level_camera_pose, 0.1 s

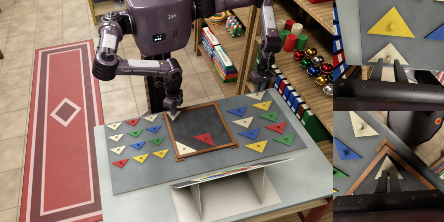R -20 1090 976, 0 100 0, 51 0 86, 6. L 431 1097 1121, 0 100 0, -97 0 -24, 24. Base. Camera 1153, -4 74 67, 100 5 0
R495773494500600500551500586006 L608774530500600500403500476024 B500500500

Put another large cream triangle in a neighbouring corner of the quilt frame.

R494773494 L607774530
